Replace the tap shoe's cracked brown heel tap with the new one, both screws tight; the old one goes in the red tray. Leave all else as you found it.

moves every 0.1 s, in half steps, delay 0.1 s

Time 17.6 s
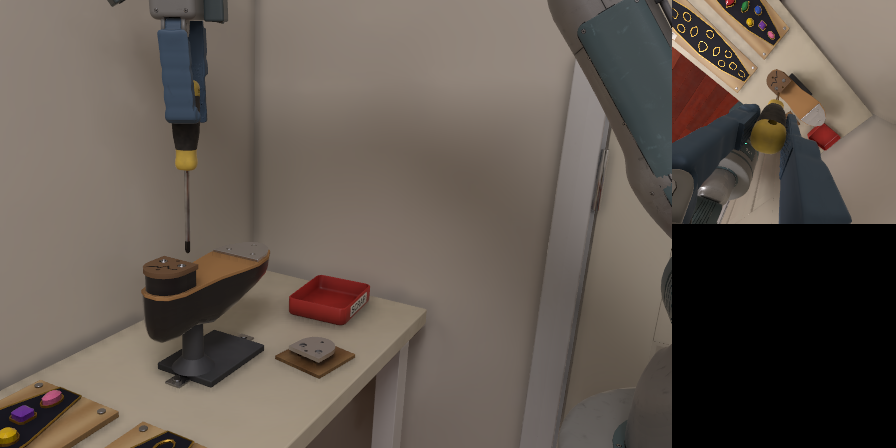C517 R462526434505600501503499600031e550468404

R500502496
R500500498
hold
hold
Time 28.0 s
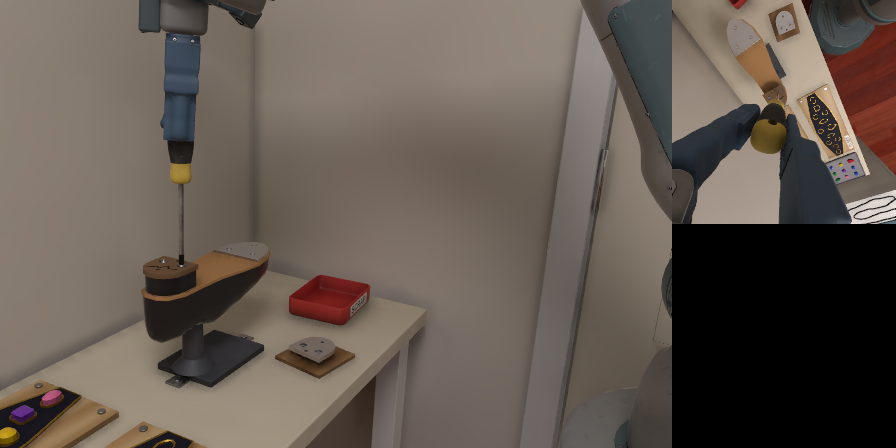C517 R461529425495600497537499407031e556464400

R515502511502380501500
R510502512501380501500
R508502514502378499500
R503502514503378501500
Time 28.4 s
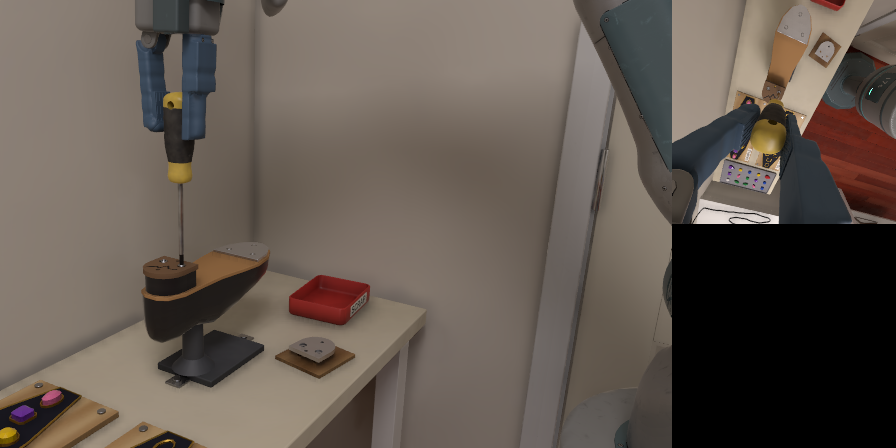C517 R463529427499600493595499470031e555465402

R502502514502378502500
R499502514500378502500
R496502513499378502500
R496502511499388502500
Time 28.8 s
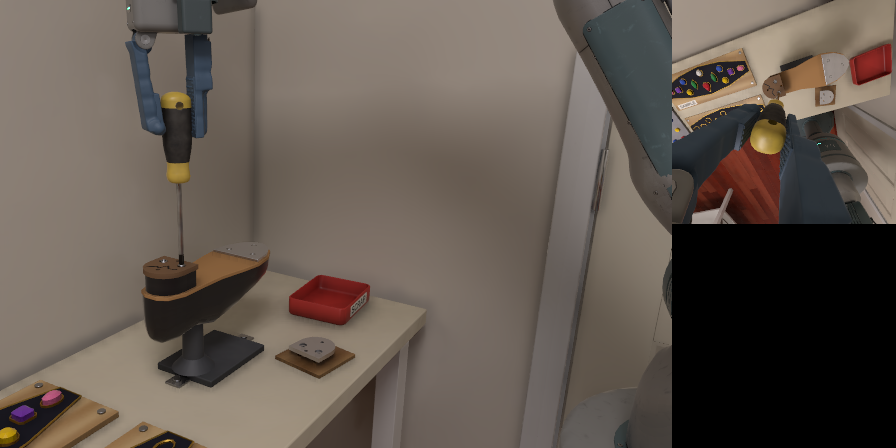C517 R462529431505600496576499565031e550468404

R499502504501428501500
hold
hold
R503502501
